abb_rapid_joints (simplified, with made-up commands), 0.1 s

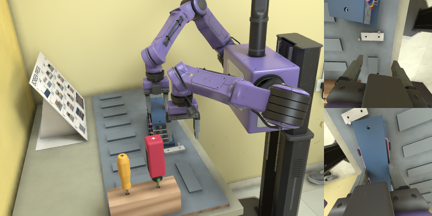R joints 148 0 47 93 -4 -77 -13, 439 23 115, 0 0 -100, 100 -3 0, 56. L joints 144 63 54 129 -32 -105 0, 375 223 105, 0 0 -100, -100 3 0, 77. Torso joints 656. Base. Camera 514 1118 662, -7 -89 -45, -99 11 -6
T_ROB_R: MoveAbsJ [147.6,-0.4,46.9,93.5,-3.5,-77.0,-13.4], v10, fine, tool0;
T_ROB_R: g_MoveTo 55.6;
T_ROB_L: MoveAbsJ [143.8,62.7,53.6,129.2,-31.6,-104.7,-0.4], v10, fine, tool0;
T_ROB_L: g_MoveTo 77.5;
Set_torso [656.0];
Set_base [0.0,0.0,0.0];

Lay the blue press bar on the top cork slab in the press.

T_ROB_R: MoveAbsJ [147.5,-0.5,46.9,93.4,-3.6,-76.8,-13.5], v10, fine, tool0;
T_ROB_R: g_MoveTo 69.6;
T_ROB_L: MoveAbsJ [143.7,62.7,53.6,129.2,-31.6,-104.7,-0.5], v10, fine, tool0;
T_ROB_L: g_MoveTo 40.4;
